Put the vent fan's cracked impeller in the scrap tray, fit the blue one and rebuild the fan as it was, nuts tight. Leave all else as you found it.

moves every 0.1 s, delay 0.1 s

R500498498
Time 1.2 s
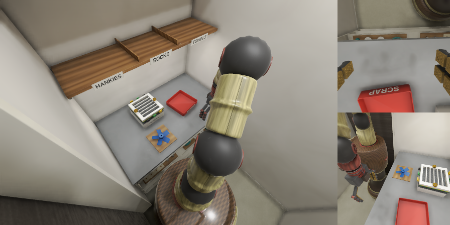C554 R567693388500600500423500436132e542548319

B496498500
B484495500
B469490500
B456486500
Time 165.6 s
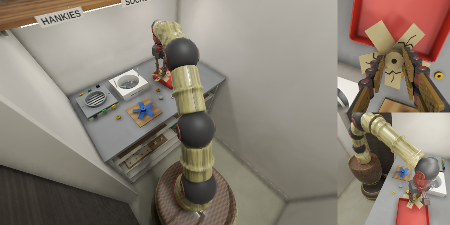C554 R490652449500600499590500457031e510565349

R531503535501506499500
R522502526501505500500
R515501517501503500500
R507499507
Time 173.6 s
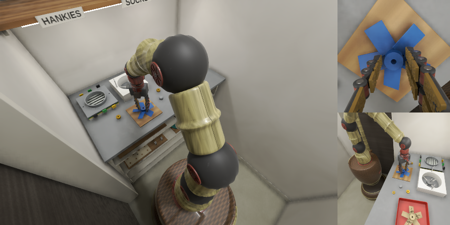C554 R459667381500600500599500489034e504540304

hold
hold
R500498499500500500491
R501493499
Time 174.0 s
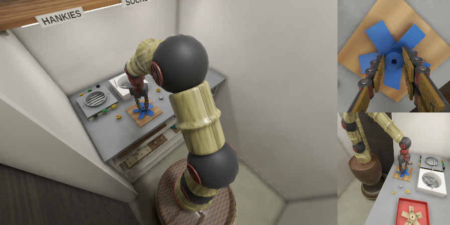C554 R459667381500600500599500489031e504540304

R501484499
R499475503
R496469509
R491469521
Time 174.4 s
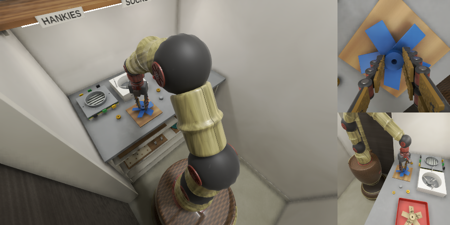C554 R458661382500600500599500489031e505539302

R485473534
R480480543
R477485547500500499500
R476488548
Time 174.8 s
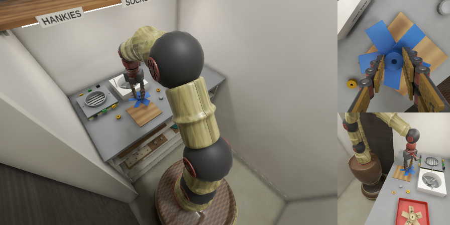C554 R452651396501600499599499489031e499543313

R475490548
R475491547
R473492547501501500500
R472494545
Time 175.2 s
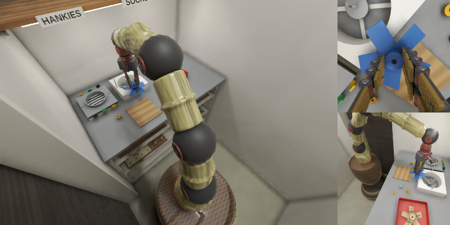C554 R443648413502600499599498489031e493550325

R470496543
R473497537501500500500
R478496529
R487499519
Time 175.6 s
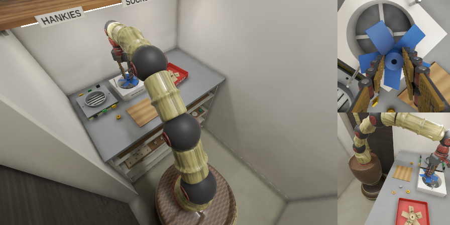C554 R431647431503600499599497488031e481568342

R494503508
R499506501
hold
hold
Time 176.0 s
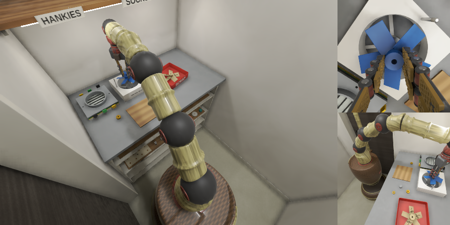C554 R428648435502600500599498488031e480571344

hold
R500499500
R500500500
R500501500
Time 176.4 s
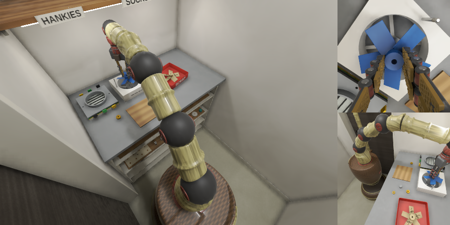C554 R428649436502600500599498488031e480571345

R501503500
R501504499
R501504499
R500503499501500499500
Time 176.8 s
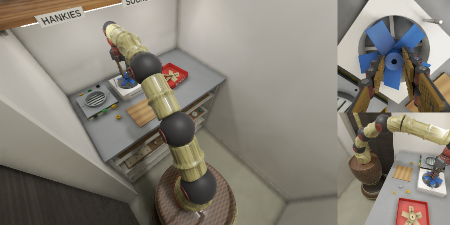C554 R428651436502600500599498488031e480572345

R500503499
R500505499
R500506499
R500503499500500501500
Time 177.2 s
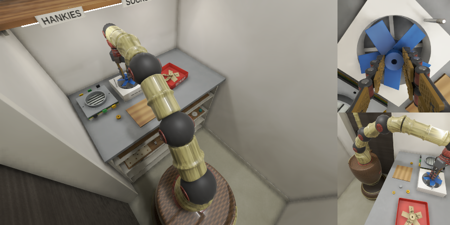C554 R428653436504600500599496488031e479573345

R500501499
R500502499
R500503499500500501500
R501504499500500502500
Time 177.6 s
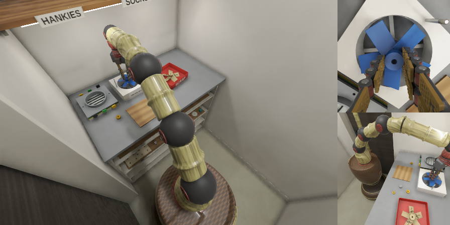C554 R428654436503600500599497488031e479573345

R502504499
R502507499500500502500
R501509499
R501511500
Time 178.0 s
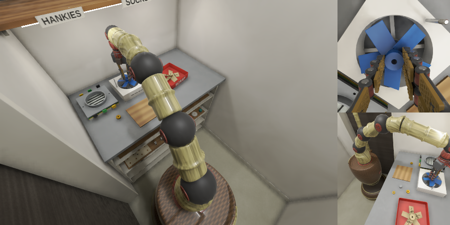C554 R427654436500600501599500488031e480572346

R501499499500500500500
hold
R501499499
hold
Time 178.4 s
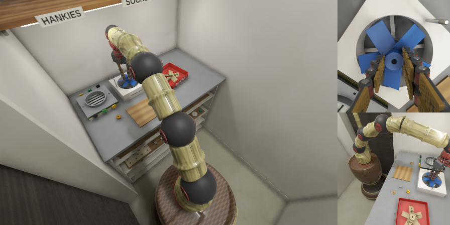C554 R428654436500600500599500488031e480572345

hold
hold
hold
R500498499500500498500
R500498499500500497500
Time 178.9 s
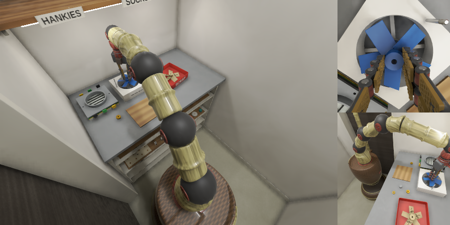C554 R428654436501600500599499488031e480572345

R500500499
R501501499500500501500
R502502499500500503500
R502503499
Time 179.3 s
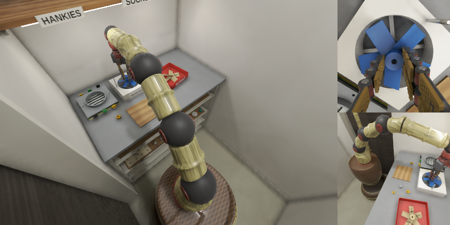C554 R428655436501600500599499488031e480572345

R502504499
R501504499
R501504499
R501504499
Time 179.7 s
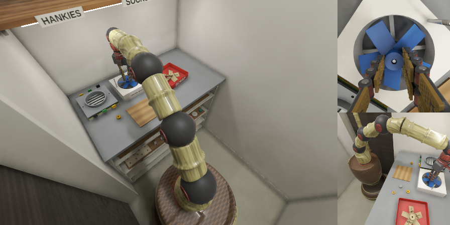C554 R428658436500600500599500488031e480572345

R501504499
R501503500
R501503500
R501504499
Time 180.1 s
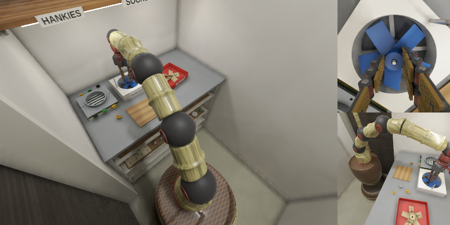C554 R428660436500600500599500488031e480573346

R501504499
R501504499
R501504500
R501504500
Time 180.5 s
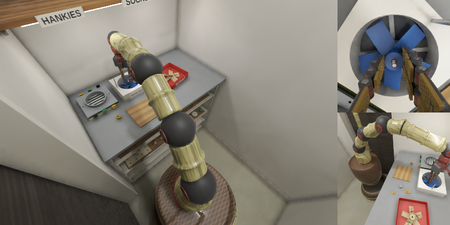C554 R428662436500600500599500488031e480573345

hold
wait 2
R501498500501500500515
hold
hold
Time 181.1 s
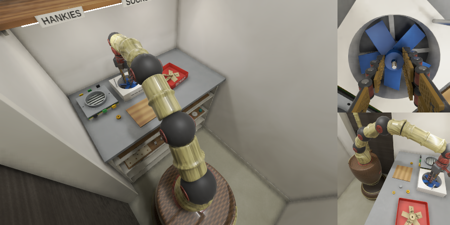C554 R428663436501600500599499488031e480574346

hold
hold
hold
hold
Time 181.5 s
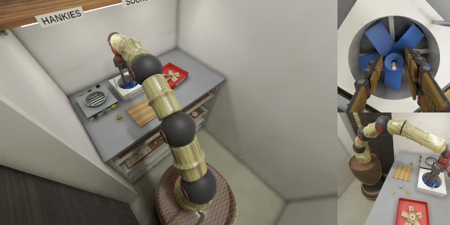C554 R428663436501600500599500488046e480573345

hold
R501495498
R501487498
R502478498
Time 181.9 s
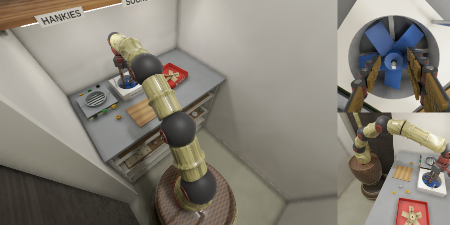C554 R428662436501600500599499488046e480573345

R506471497500501500500
R515473495500502500500
R528482491500504500500
R541494487500505500500
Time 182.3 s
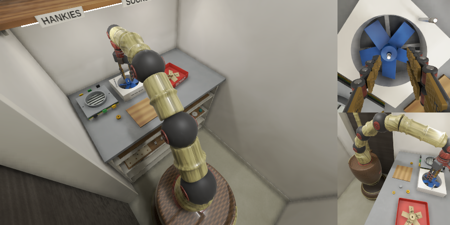C554 R434652434501600501599500485046e484567342

R549501484500506500500
R553503483500507500500
R554504482499508500500
R554505483499508500500
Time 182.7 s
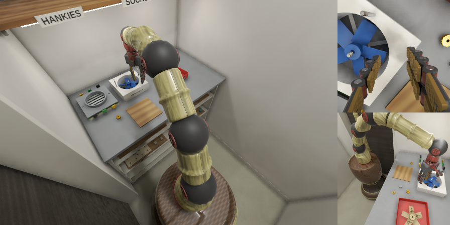C554 R454654428500600500597500476046e495556334

R554505483500507500500
R553505483500507499500
R553506482500507499500
R553509482499508499500
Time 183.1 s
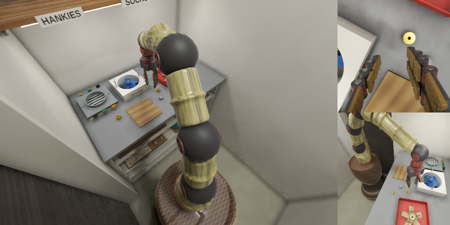C554 R475657421500600501594501466046e506549327

R553511483499507499500
R551511484500507499500
R548511484500507499500
R542509485500506499500
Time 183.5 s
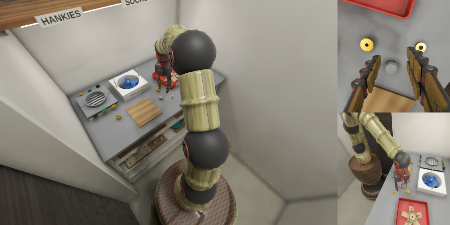C554 R496662415500600500590500457046e514546322

R531507489500504499500
R520503493
R509500496500501499500
hold
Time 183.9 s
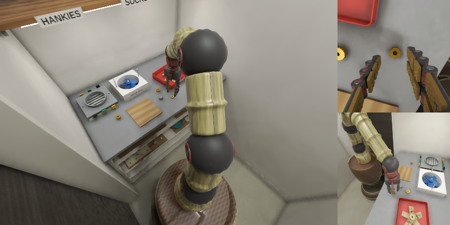C554 R505664412500600500588500453046e517545320

hold
R499499499
hold
hold
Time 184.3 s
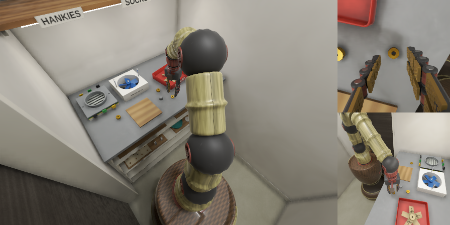C554 R505664412501600500588500453046e517545320

hold
hold
hold
R499498498
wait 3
R501504499500500501490
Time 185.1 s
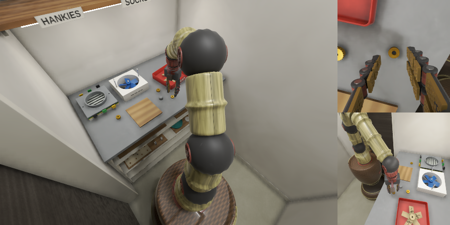C554 R505664412501600500588500453046e517545320

R501511499
R500518499
R499518499
R499515499
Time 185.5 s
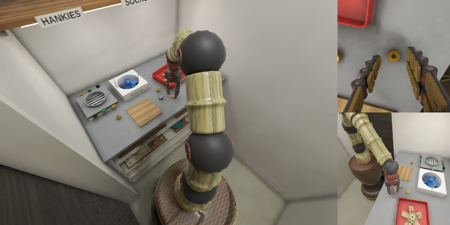C554 R505671412500600500588500453041e517547322

R500509499
R500504499
hold
hold
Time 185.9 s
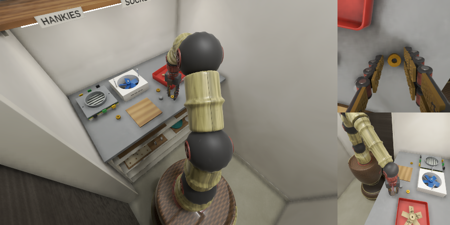C554 R505674412500600500588500453036e517548324

R500499498500501500480
hold
hold
hold
hold
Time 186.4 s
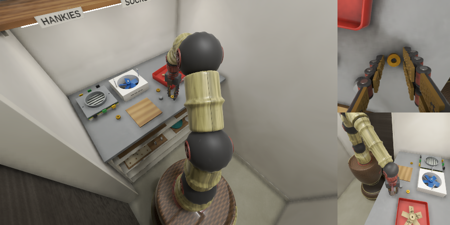C554 R505674412500600500588500452030e517548324

R500498499
hold
hold
hold
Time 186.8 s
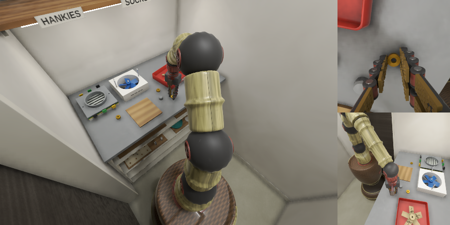C554 R505674412500600500588500452022e517548324

R500498499501500500492
R500497499
R500489498
R499479499
R493472501500499500500
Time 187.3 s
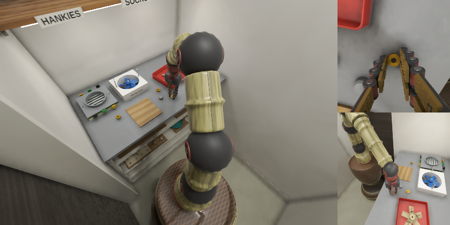C554 R505672411500600501588501452022e517546321

R485471504500498500500
R470476508499496499500
R458483512499494499500
R450487514500493499500
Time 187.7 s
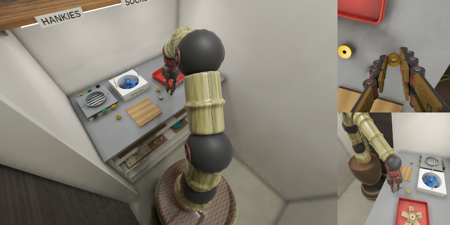C554 R496662414500600500590499456021e512546323

R449487514500493500500
R449486514501493500500
R448486514500493500500
R448488514500493500500
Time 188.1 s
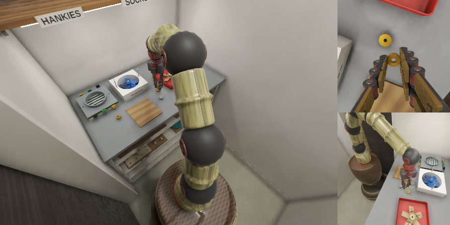C554 R476657421502600500594498465021e504550328

R447489515500493500500
R448490515501493500500
R448490515501492499500
R448490515500492499500
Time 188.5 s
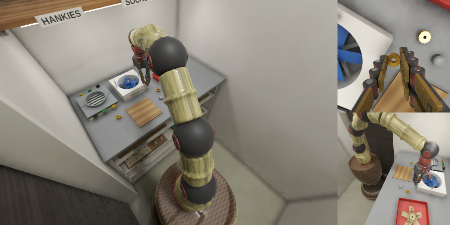C554 R455654427503600500597497474021e493557335

R448491514500493500500
R452491513500494500500
R458492511500494500500
R469496509
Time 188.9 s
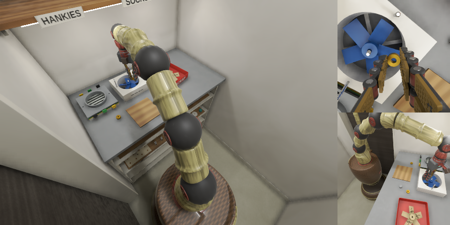C554 R435650433505600499599495484021e482568343

R480502506501497501500
R492507503
R498508500
R501506499500500500500
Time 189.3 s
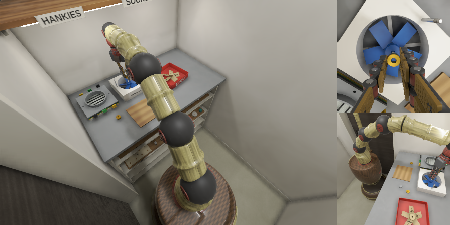C554 R428652436505600500599495488021e479573345

hold
R501499499
hold
hold
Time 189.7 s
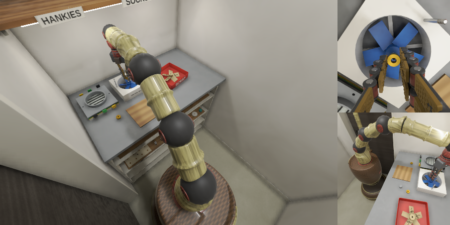C554 R428654436505600500599495488021e479573345

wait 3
R501498499
hold
hold
R501499499
R501500498
R501502498
R501502498
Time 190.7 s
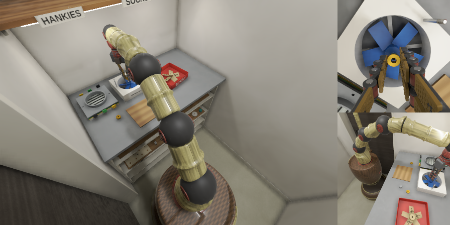C554 R428654435505600500599495488021e479573345

R501502499
R501503499
R500504499
R500504499
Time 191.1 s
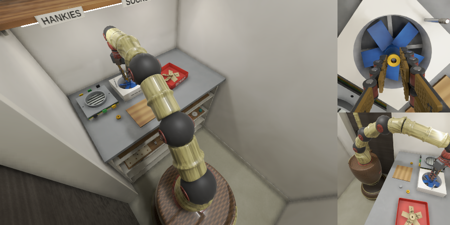C554 R428656435505600500599495488021e479573345

R500505499
R500503499
R500503499
R500503499
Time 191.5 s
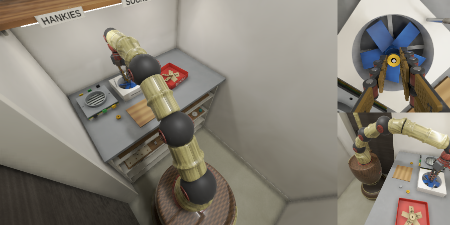C554 R428658435505600500599495488021e478574346

R501503500500500502500
R502502500500500504500
R502501500501500505500
R502501499
